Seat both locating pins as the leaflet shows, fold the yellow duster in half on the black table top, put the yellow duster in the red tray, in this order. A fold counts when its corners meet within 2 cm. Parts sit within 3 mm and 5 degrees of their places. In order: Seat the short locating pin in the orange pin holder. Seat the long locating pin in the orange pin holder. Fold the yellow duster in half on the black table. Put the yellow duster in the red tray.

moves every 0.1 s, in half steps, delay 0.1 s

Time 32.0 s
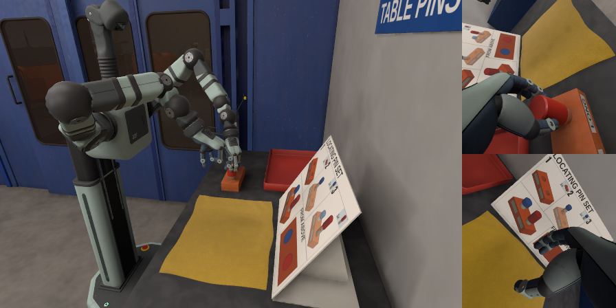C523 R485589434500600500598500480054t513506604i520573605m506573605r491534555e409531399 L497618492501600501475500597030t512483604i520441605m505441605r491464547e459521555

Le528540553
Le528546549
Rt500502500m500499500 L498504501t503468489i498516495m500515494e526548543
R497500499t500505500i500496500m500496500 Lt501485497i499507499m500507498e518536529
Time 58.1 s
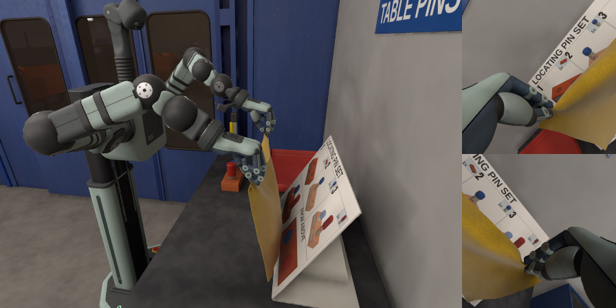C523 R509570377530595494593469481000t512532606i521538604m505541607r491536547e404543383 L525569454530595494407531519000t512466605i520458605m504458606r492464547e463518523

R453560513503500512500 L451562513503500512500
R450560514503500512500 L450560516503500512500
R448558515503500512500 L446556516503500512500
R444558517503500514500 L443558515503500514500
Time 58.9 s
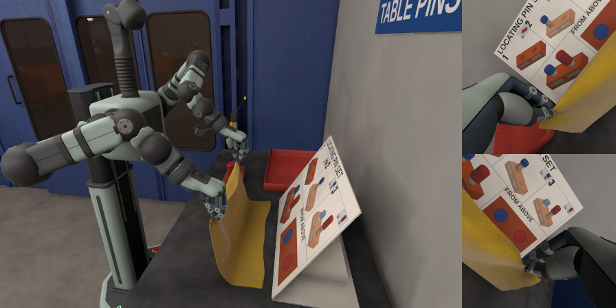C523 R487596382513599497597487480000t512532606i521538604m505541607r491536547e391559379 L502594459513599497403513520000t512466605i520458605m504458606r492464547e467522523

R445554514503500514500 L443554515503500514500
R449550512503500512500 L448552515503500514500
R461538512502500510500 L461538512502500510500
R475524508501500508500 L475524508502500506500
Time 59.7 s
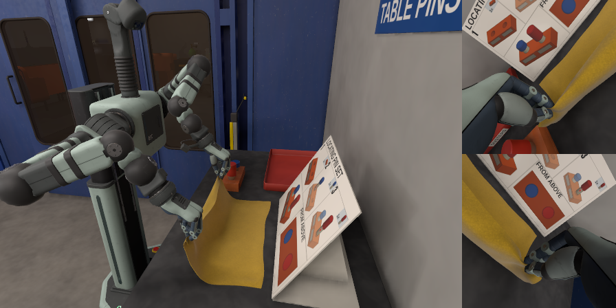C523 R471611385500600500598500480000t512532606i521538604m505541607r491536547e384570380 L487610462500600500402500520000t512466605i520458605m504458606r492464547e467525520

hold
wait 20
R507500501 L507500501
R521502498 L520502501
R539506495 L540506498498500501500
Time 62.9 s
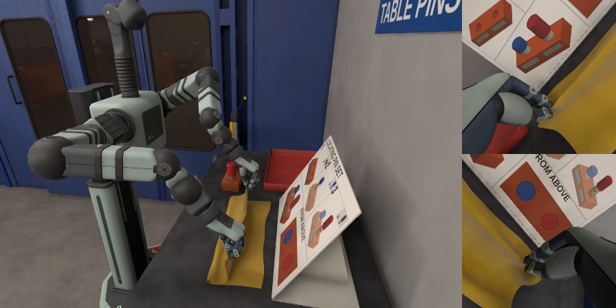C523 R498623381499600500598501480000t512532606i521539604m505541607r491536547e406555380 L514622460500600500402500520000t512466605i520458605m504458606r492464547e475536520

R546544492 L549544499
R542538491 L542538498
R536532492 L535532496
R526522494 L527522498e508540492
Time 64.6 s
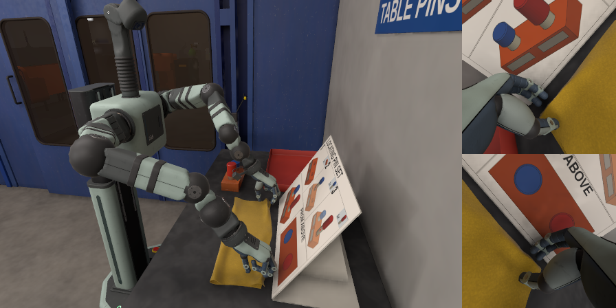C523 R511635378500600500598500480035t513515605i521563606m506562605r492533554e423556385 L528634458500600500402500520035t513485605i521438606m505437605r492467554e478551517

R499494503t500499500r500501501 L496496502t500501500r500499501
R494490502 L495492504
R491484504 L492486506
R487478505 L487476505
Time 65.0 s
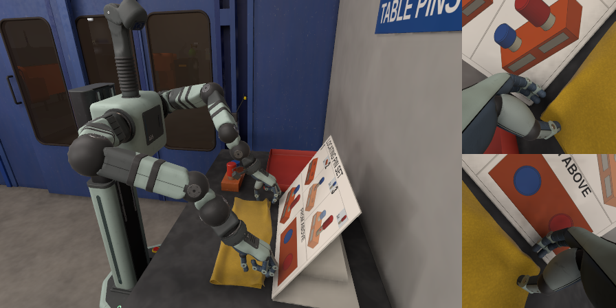C523 R511634378500600500598500480041t513512605i520566605m505566606r492534555e423555385 L527633458500600500402500520041t513487605i520434605m505434605r492466556e478550517

R485472506 L484472504
R487476505 L487476505
R491482504 L489484505
R494490502
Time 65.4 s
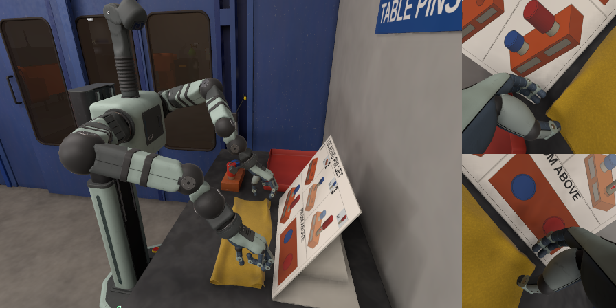C523 R508629379500600500598500480041t513512605i520566605m505566606r492534556e419554384 L525628459500600500402500520041t513487605i520434605m505434605r492466556e478546518

R497496503 L497496503
hold
hold
R503504501 L502504499
R507510501 L505512496
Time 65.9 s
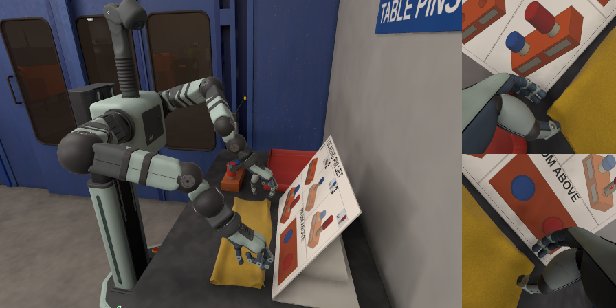C523 R508629379500600500598500480041t513512605i520566605m505566606r492534556e419553383 L524628459500600500402500520041t513487605i520434605m505434605r492466556e478545518

R511524500 L509524490
R514534498 L511534489e501544482
R510534498 L508534492e504546490
R505526502 L501528497e504536494
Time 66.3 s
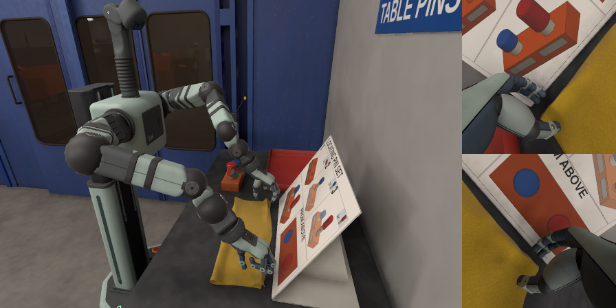C523 R510634378500600500598500480041t513512605i520566605m505566606r492534556e422555385 L527633456500600500402500520041t513487605i520434605m505434605r492466556e478550516

R499518503 L499520503
R497512503 L497514503
L497508503
hold
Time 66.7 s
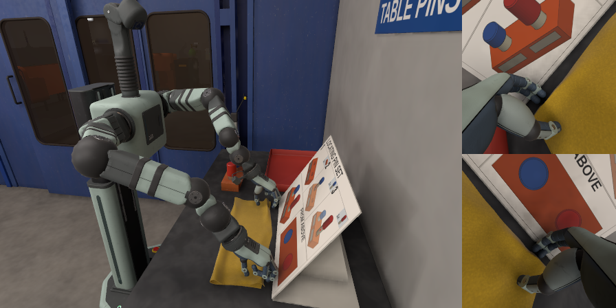C523 R511638378500600500598500480040t513513604i520566605m505566606r492534556e424557385 L527637456500600500402500520041t513488605i520434605m505434605r492466556e478555515

hold
R497504503t500501500i500499500m500498499 L496506502t500499500i500501500m500501500
R495504504t500505500i500496500m500495499 L494506500t500495500i500505500m500505500
R493504505i500495500m500495500
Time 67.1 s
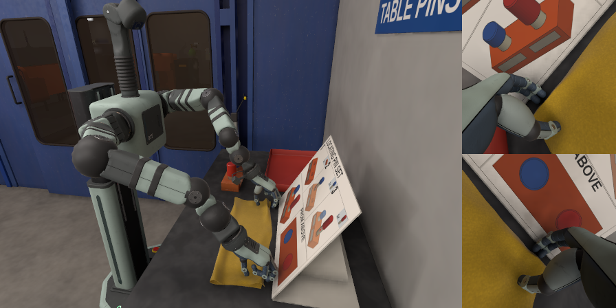C523 R511638378500600500598500480040t512513604i520565605m505566606r492534556e425557385 L527637456500600500402500520041t513487604i520434606m505434605r492466556e478555515

R493504503i500495500m500495500 L493506503i500505500m500505500
R494504502t501504500i500495500m500496500 Lt501496500i500506500m500505500
R494504502t501504500i500495500m500495500 L495506504t501496500i500506500m500505500
R494504502i500495500m500495500 L494506502t501496500i500506500m500505500
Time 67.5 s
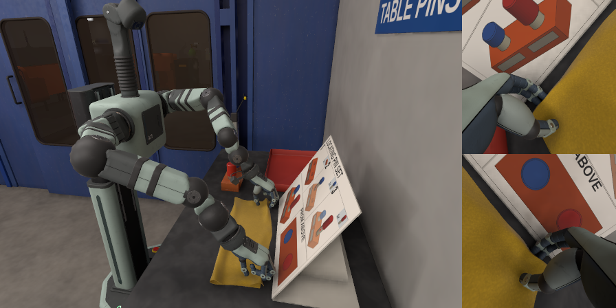C523 R510638379500600500598500480030t512517604i520560605m505560605r492534556e424557385 L526637456500600500402500520031t512483604i520440606m505440606r492466556e478555515

R493504503t501504500i500495500m500495500 L493506503t501496500i500506500m500506500
Rt501504500i500495500m500495500 L493506503t501496500i500506500m500506500
R493504503t501504500i500495500m500495500 Lt501496501i500506500m500506500
R493506503t501505500i500494500m500495500 L493506505t501496500i500507499m500506499
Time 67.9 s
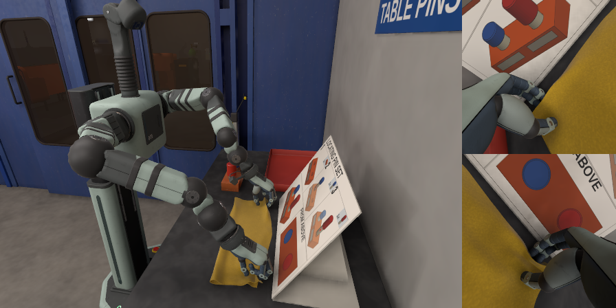C523 R510638379500600500598500480022t511520604i520555605m505554605r492534556e423557384 L525637456500600500402500520021t512480604i520447606m505446606r492466556e478555515

R493506503t501505500i500494500m500495500 L493506503t501495500i500507499m500506499
R493506503t501505500i500494500m500495500 L493508503t501494500i500506500m500505500
R492506501t501505500i500493500m500495500 L494506502i500505500m500504500
R492506501t501506500i499492499m500494500 L495506504t501495500i500505500m500504500
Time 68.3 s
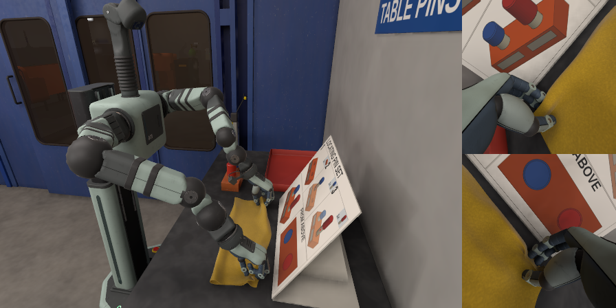C523 R509638379500600500598500480014t511523605i520550606m505549606r492534556e422557384 L524637456500600500402500520010t512476604i520454605m505453605r492466556e478554515

R491506504t501506500i499493499m500494499 L495506504t501494500i500506499m500505500
Rt501506500i499498499m500493499 L493506505t501493500i499506499m500505500
R488506503t501507500m500498499 L493508503t501498500m500505500
R488508503t501508499 L493508503t501494499m500503499
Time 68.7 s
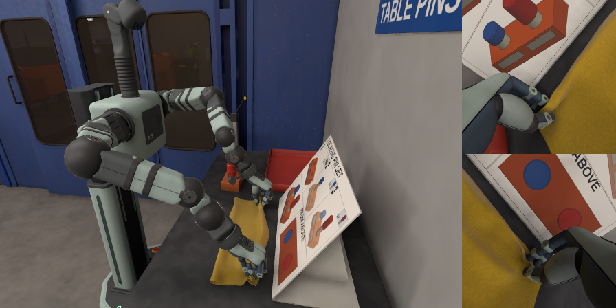C523 R508638379501600500598499480006t512527605i520544606m505546606r492534556e421557384 L524637456500600500402500520004t512474605i521458606m505456606r492466556e479554516

R488508503t501508499 L491508504t501489497i498505498m500506497r500500499
Ri500497499m500496498 Lt502484496i498506498m499507496r500500497
Rt501508497i499495498m500494497r500500499 Lm499508496
Rt501512495i498492497m499491496r500500497
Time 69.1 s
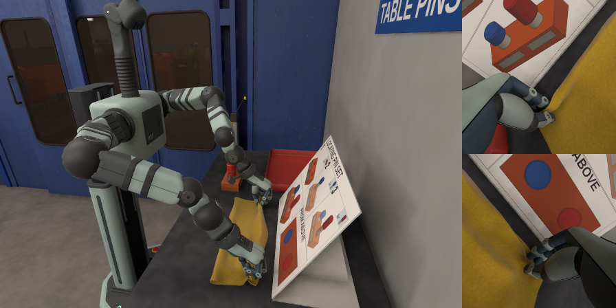C523 R508638379501600500598499480005t512531605i520547606m505549607r492534556e420557383 L523637456501600500402501520002t512473605i521460605m506456607r492466555e479554516

Rt501513495m499491496 Li497507497r500500498
Lr500500498
R494506500t501516495i498491497m500490496r500500498 Lt502482493i496509496m499511494r500500498
R494504500t502518493i498490496m499488495r500500498 L493506503t502479492i495510496m499512494r500500498
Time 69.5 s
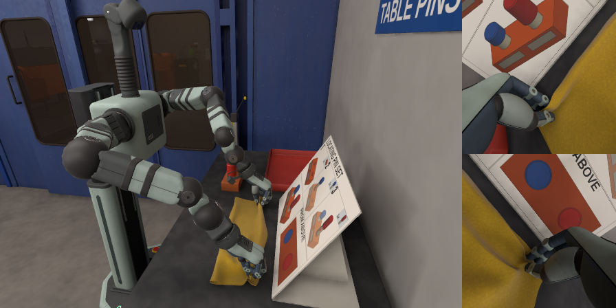C523 R508638379501600500598499480001t513532604i520545606m505547606r492534553e420557383 L523637456501600500402501520002t512472605i521459605m505456607r492466551e479554516

R492500501r500500498 L493502505r500500498
R492496501r500500498e497504499 L493496505i496511495r500500498
R492486501r500500498e495504498 L493484505r500499498
R491470504r500501498 L491468504
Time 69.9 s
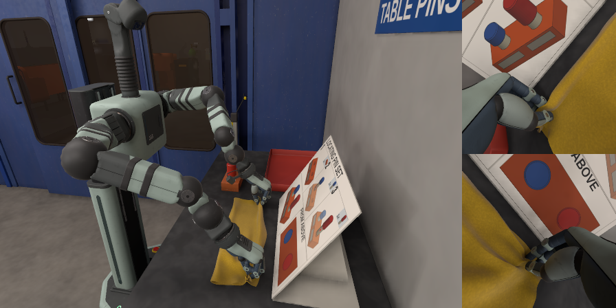C523 R507637379500600500598500480000t513535604i520545606m504545606r492534550e420557383 L523636456500600500402500520000t511470605i518458605m502460605r492466549e479553516

R490456506r500501498 L491456504t503481493
R489448509r500501498 L489452505r500499499
R490454508 L489456505
R493468505r500501499 L490468502r500499499
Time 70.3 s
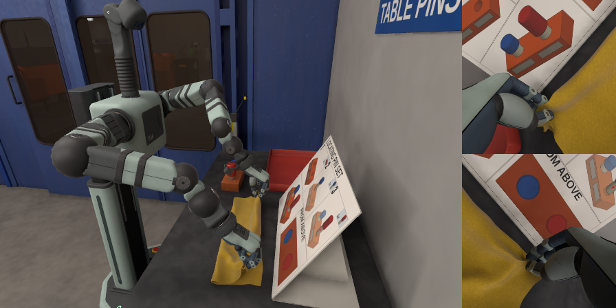C523 R505628380500600500598500480000t513535604i520545606m504544606r491535548e416555382 L521627457500600500402500520000t513470605i520458605m502461605r492465548e478547518

R494482502 L494482502
R496490502 L496492502
hold
hold
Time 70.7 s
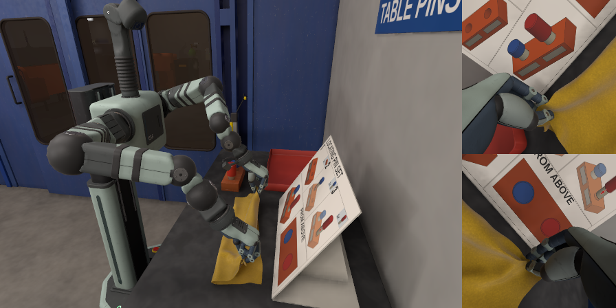C523 R504625380500600500598500480000t513535604i520545606m504544606r491536547e414553382 L520624456500600500402500520000t513470605i520458605m502461605r492464547e477544518

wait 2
R499492503 L501492502
R502482504 L503482501
R505464502 L504466500
R507452501 L507452501
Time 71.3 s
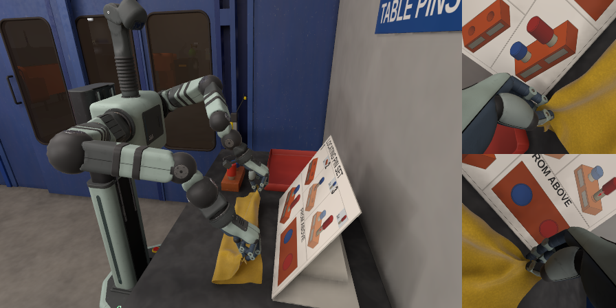C523 R505623380500600500598500480000t513535604i520545606m504544606r491536547e414553382 L521622456500600500402500520000t513470605i520458605m502461605r492464547e477543518

R508446503 L509446501
R508448503 L508448499
R507460501 L504462500
R503474501 L503476501
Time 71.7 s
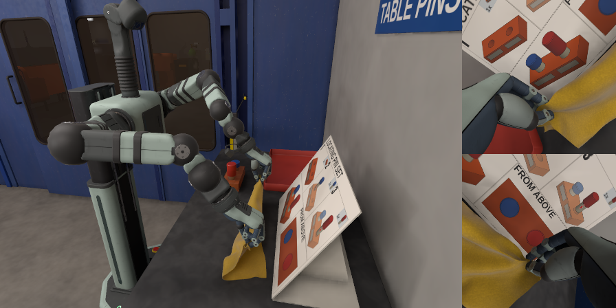C523 R507613380500600500598500480000t513535604i520545606m504544606r491536547e415548384 L522612456500600500402500520000t513470605i520458606m502461605r492464547e475538519

R501486502 L501488502
hold
hold
hold
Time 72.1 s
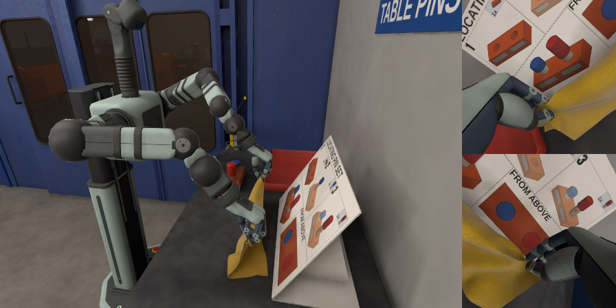C523 R508610380500600500598500480000t513535604i520545606m504544606r491536547e416547384 L523609455500600500402500520000t513470605i520458606m502461605r492464547e474537519

hold
hold
hold
hold
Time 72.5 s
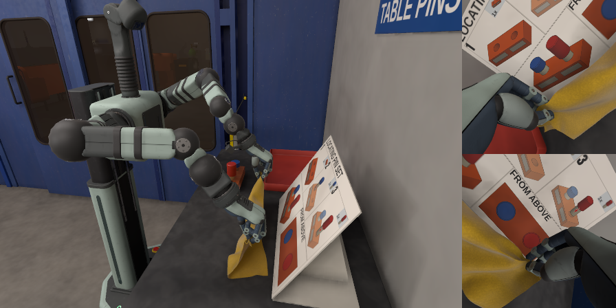C523 R508610380500600500598500480000t513535604i520545606m504544606r491536547e416547384 L523609455500600500402500520000t513470605i520458606m502461605r492464547e474537519

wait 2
R503490503 L503490501
R510478504 L509480501
R523462514499500498500 L520464507499500498500
R532450526498500496500 L531452518
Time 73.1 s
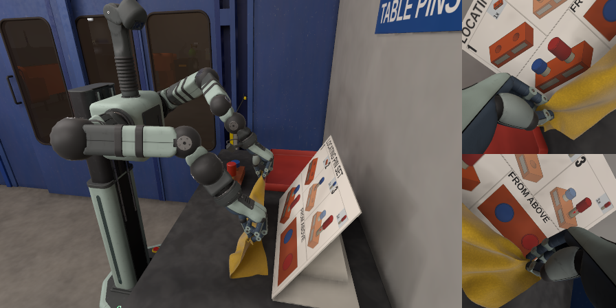C523 R509608380500600500598500480000t513535604i520545606m504544606r491536547e417546385 L524607455500600500402500520000t513470605i520458606m502461605r492464547e474536519

R538450549498500494500 L538452540498500494500
R537460574497500493500 L538460566498500490500e522476558
R533476590498500490500 L533476586497500488500e528478579
R528488599497500488500 L529488596497500488500e528480590
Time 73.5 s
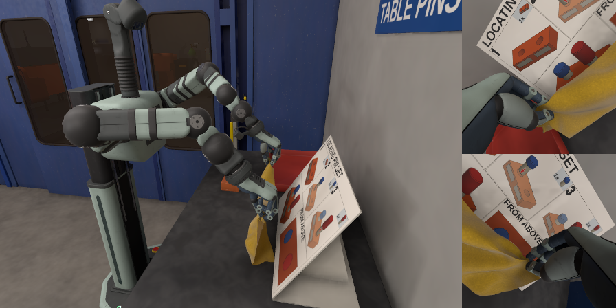C523 R516600387503600499598497480000t513535604i520545606m504544606r491536547e423540389 L531599461503600499402503520000t513469605i520458606m502461605r492464547e476531526

R525498602497500488500e535496518 L523496599497500488500
R524500600497500488500e541498522 L523500599497500488500
R522502601497500488500 L523502599498500490500
R523500603497500488500 L523500599498500490500
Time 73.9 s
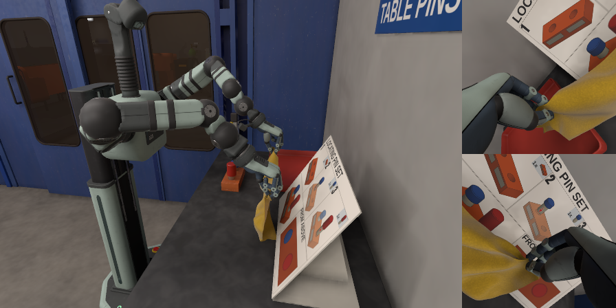C523 R522598408511599497597488480000t513535604i520545606m504544606r491536547e430538393 L537597481512599497403512520000t513469605i520458606m502461605r492464547e480527547

R523498603497500488500 L524500600497500488500
R523498603497500488500 L522500601497500488500
R523500603497500488500 L521500599497500488500
R523502603497500488500e561496564 L523498599497500488500e489520595
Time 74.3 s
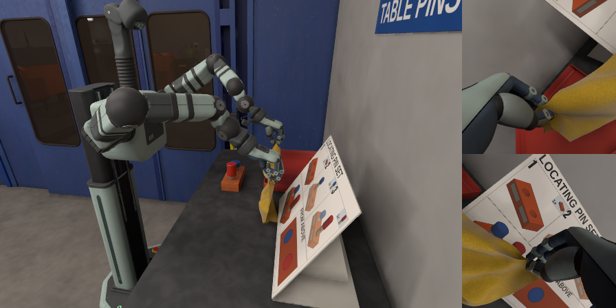C523 R528598433521598495596478480000t513535604i520545606m504544606r491536547e440535403 L543597505521598496404522520000t513469605i520458606m502461605r492464547e480527566

R522500601497500488500e559500571 L523500599497500488500
R522502601497500488500e558500578 L523502599497500488500
R522500601497500488500e554502584 L523500599497500488500
R522500601497500488500 L523498599497500488500
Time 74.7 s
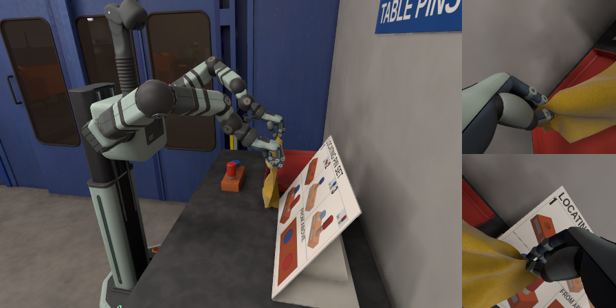C523 R534599455530595494593470481000t513535604i520545606m504544606r491536547e452533418 L548598526530595494407530520000t513469605i520458606m502461605r492464547e476531587

R523500599497500488500 L522500597497500488500
R522500597497500488500 L524500594497500488500
R518500586497500488500 L521500582497500488500
R514500572498500490500 L515500567498500490500
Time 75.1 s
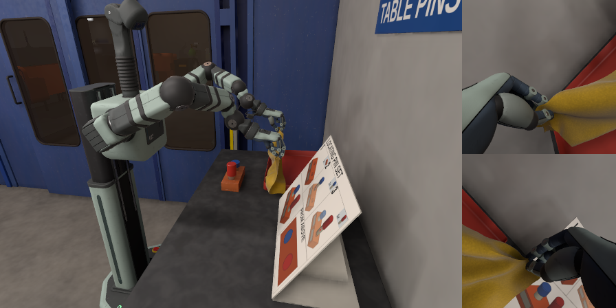C523 R539599476537592492590462482000t513535604i520545606m504544606r491536547e461534437 L554598547538592492410539519000t513469605i520458606m502461605r492464547e468539604

R511500547500500494500 L509498544498500494500
R504500526500500496500 L504496524498500496500
R500498511 L502496510
R498498501
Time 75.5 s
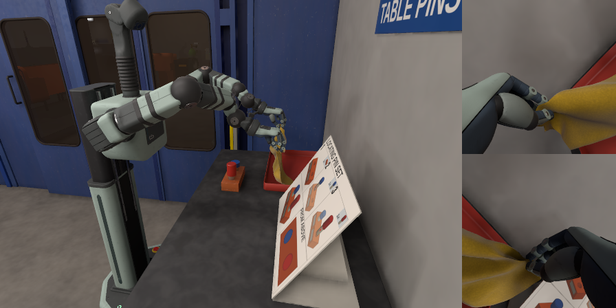C523 R542599488542590491589457482000t513535604i520545606m504544606r491536547e464536449 L557598558542590491412543518000t513469605i520458606m502461605r492464547e463543611

R497498499
hold
hold
hold
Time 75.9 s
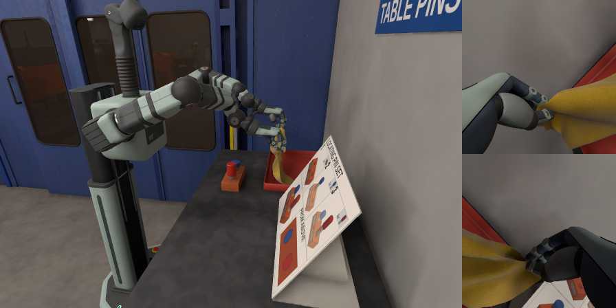C523 R542599489543590491588457482000t513535604i520545606m504544606r491536547e464536450 L557598558542590491412543518000t513469605i520458606m502461605r492464547e463544612

R497498497 L496498495
R495498493 L495496493
Re504508494
hold
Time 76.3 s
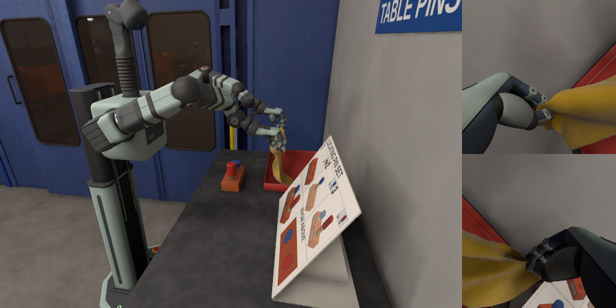C523 R542599489543590491588457482000t513535604i520545606m504544606r491536547e464536449 L557598558542590491412543518000t513469605i520458606m502461605r492464547e463544611

hold
hold
hold
R499510498 L497508499
R501522497 L499522498
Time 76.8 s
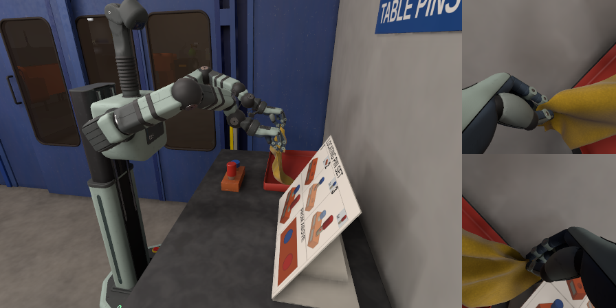C523 R542599488543590491588457482000t513535604i520545606m504544606r491536547e464537449 L557598558542590491412543518000t513469605i520458606m502461605r492464547e463543611

R505540496 L505542496
R509556496 L509556496
R516564496 L516562496
R524560495 L523558493
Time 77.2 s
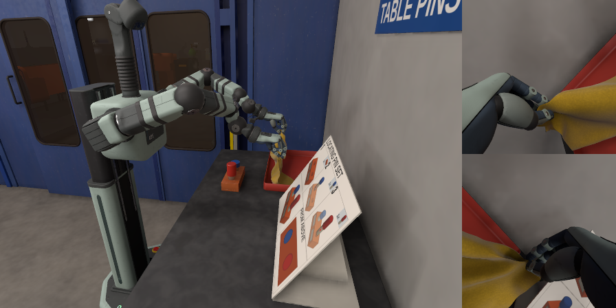C523 R543606488543590491588457482000t513535604i520545606m504544606r491536547e466542450 L558605557542590491412543518000t513469605i520458606m502461605r492464547e466546610

R531552492 L531552492e539528469
R539546488 L539546488
R543542489 L542544487
R545540488 L545540488
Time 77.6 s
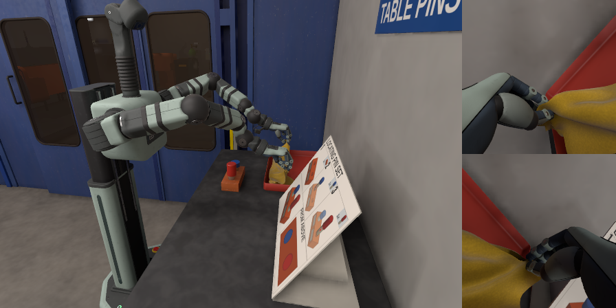C523 R551620487542590491588457482000t513535604i520545606m504544606r491536547e469550452 L565618556542590491412543518000t513469605i520458606m502461605r492464547e473551604

R541538490 L541536490
R537534489 L537534489
R535532490 L534532488
R532528489 L530528490
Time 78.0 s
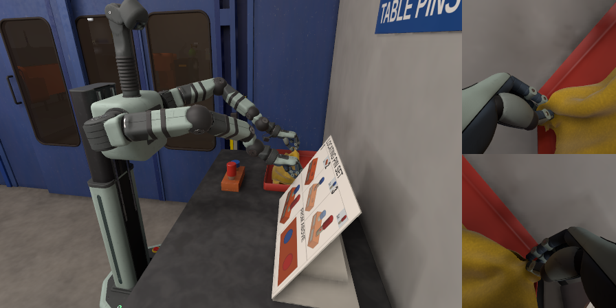C523 R560628485542590491588457482000t513535604i520545606m504544606r491536547e470559456 L575627554542590491412543518000t513469605i520458606m502461605r492464547e481556595

R523522493 L523522493
R515516494 L516516496
R507508495 L507506497
hold
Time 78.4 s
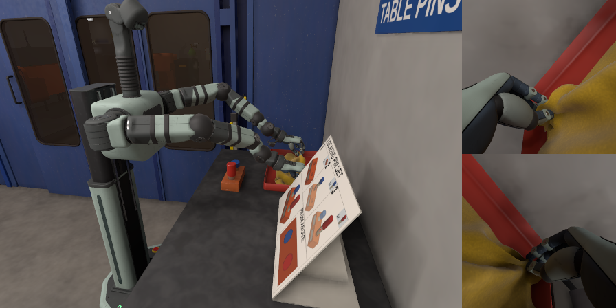C523 R566634484542590491588457482000t513535604i520545606m504544606r491536547e470567460 L581633553542590491412543518000t513469605i520458606m502461605r492464547e485561589

L497498499
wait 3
L498498501
hold
hold
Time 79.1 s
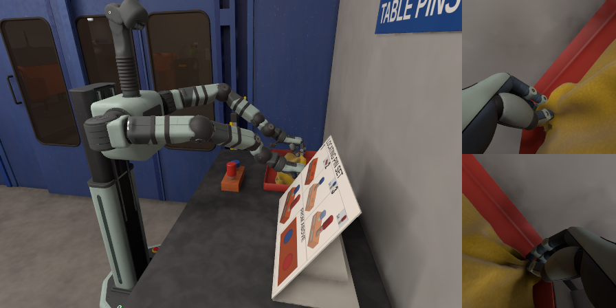C523 R567634483543590491588457482000t513535604i520545606m504544606r491536547e470568461 L581633553543590491412544518000t513469605i520458606m502461605r492464547e485562588

hold
R496496500t501511495i498494497m501495496 L497496499t501486495i498509497m502505497
R496492500t500495500i500508501m502509500r500499503 L497494499t500502499i502493501m503491501r500501503
Rt500476502i500523501m502522501r500499504 L497492499t500520500i502474501m502474501r500501504
R497492497t500469501i500524500m501525500r500497506 L497490499t499527500i500469500m502468500r500503506
R497492497t500473500i499519499m500520500r500498506 L497490499t500525500r500502506
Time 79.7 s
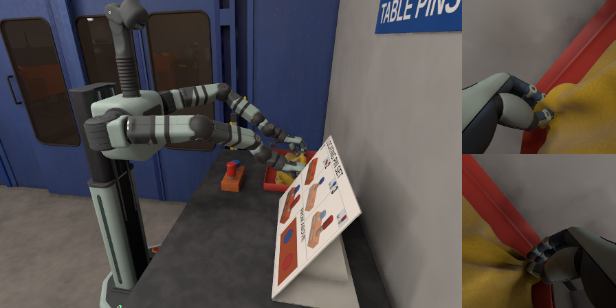C523 R567634483543590491588456482009t513530604i520552606m505552606r492535549e470567461 L581633553543590491412543518008t513472604i521451607m504452606r492465549e485561589

R497492497i499512499m500513499r500499505 L497492499i498487498m501485499r500501504
R496494500 L497492499t500505500
R496492500r500501501 L497490499r500499501
R496484500 L497484499
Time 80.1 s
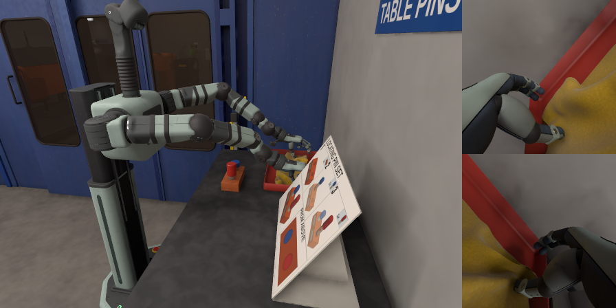C523 R567632483543590491588457482056t513504604i520573606m506574605r492533555e470567460 L581631553543590491412544518058t513496604i520426605m505426605r492467555e485560589

R497474497 L496476500
R492458497 L494458500501500502500
R486446497502500504500 L488444503502500504500
R467434498503500512500 L471432510502500510500e479456524
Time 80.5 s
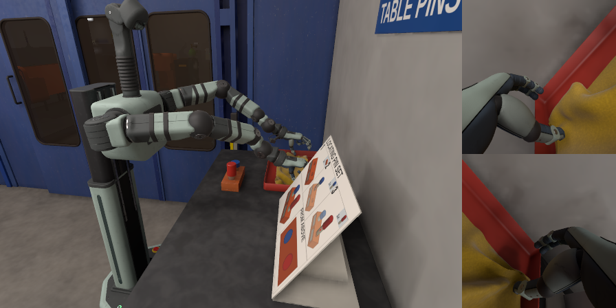C523 R567627483542590491588457482058t513504604i520574606m506575605r492534556e470562459 L581626553542590491412543518058t512496605i520425605m505425605r492466555e484557590

R450428499505500517500 L456430518503500518500e470450532
R441432498504500520500 L447432524504500520500e469450530
R443444498504500520500 L449442523506500519500e472458522
R456460499504500516500 L463460515504500516500
